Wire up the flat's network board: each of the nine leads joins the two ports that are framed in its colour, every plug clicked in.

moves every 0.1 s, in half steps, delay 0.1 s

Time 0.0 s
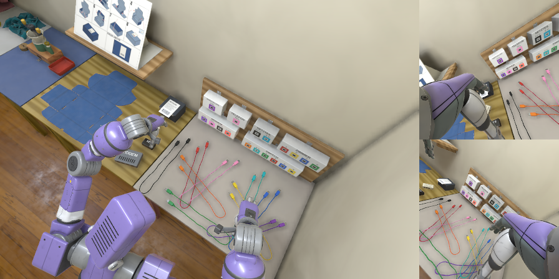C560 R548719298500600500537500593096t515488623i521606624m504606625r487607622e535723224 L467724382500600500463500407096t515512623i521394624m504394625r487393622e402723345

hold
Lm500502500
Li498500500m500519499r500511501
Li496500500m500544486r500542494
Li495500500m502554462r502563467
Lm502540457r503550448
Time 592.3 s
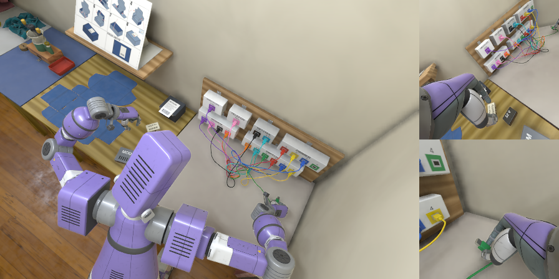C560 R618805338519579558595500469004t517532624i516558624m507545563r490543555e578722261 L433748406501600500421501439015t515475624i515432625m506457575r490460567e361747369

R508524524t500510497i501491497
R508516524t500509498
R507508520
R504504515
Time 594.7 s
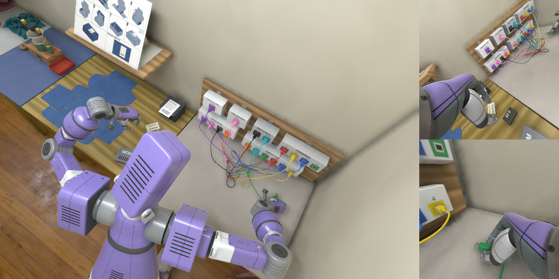C560 R619811343519579559595500469008t518530624i516561624m507545563r490543555e579729265 L433748406501600500421501439015t515475624i515432625m506457575r490460567e361747369

R500502500
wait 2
Rt497505500i499499501m500499512r500497511
hold
Rt498499500i500498501
Rt499504499i501497499m499500502r500500502
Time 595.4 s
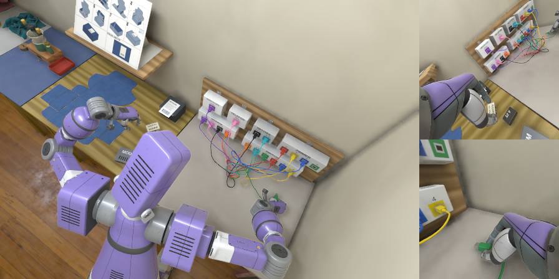C560 R619811343519579559595500469006t517531625i515561625m507544573r490540565e579729265 L433748406501600500421501439015t515475624i515432625m506457575r490460567e361747369

Rt500511497i502492497m500500497r500501498
Rt500517495i502488495r500500497
Rm500500497r500500497
Rt500516495i501488496m500500497r500500497
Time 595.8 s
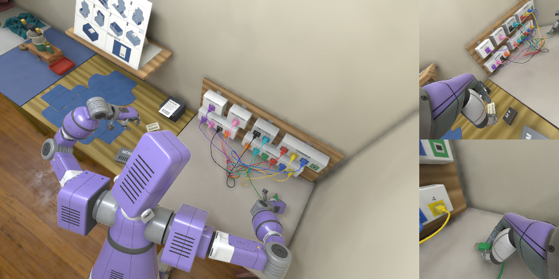C560 R619811343519579559595500469004t517532624i516559624m507544571r490540564e579729265 L433748406501600500421501439015t515475624i515432625m506457575r490460567e361747369

Rm500500497r500500497
Rm500500497r500500497
R503500500m500500497r500501497
R503494500
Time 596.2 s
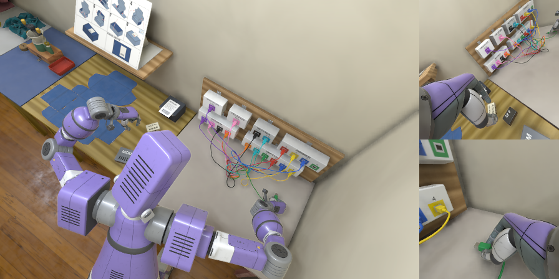C560 R619811343519579559595500469004t517532624i516559625m507544568r490540560e579729265 L433748406501600500421501439015t515475624i515432625m506457575r490460567e361747369

R501482502m500500497r500501497
R500468500t501510497i502492497m500500497
R499458498t501506498i501495498r500501498
R500452500m500501499
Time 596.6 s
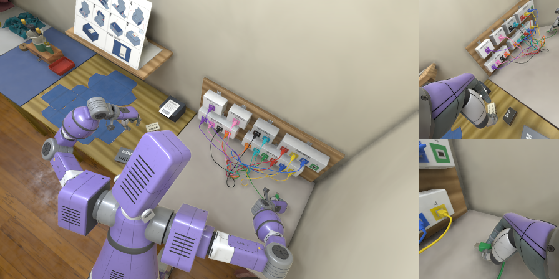C560 R619806343519579558595500469004t516533624i516559625m507544564r490542557e579727264 L434748406501600500421500439015t515475624i515432625m506457575r490460567e361747369

R498460501r500501500
R500480500
hold
R501500502
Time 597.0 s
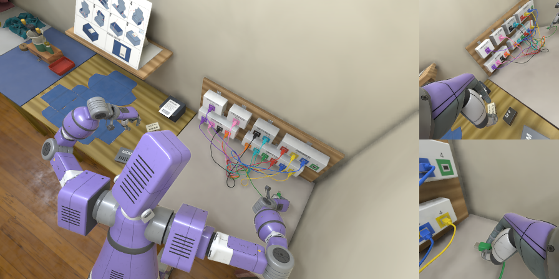C560 R619800343519579558595500469005t516532624i516560625m507545564r490543556e578722261 L434748406501600500421501439015t515475624i515432625m506457575r490460567e361747369

hold
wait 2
R503486500499500498500
R506472501499502496500
R511454502496506491500
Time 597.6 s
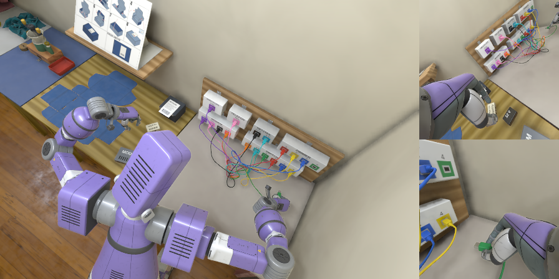C560 R620797344520579558595499469005t516532624i516560625m507545564r490543556e578722261 L434748406501600500421500439015t515475624i515432625m506457575r490460567e361747369

R517444502493508488500
R520436503492510486500
R520436503494512485500
R522438503492512483500t502507499i500495499m500499501r500500501
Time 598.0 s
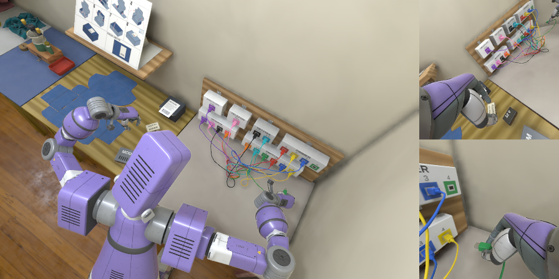C560 R624785344532579552592488462005t516532624i516560625m507545564r490543556e578720260 L433748406501600500421500439015t515475624i515432625m506457575r490460567e361747369

R524440502492512483500
R528440501492510483500
R530440500492510483500
R532444499492510483500
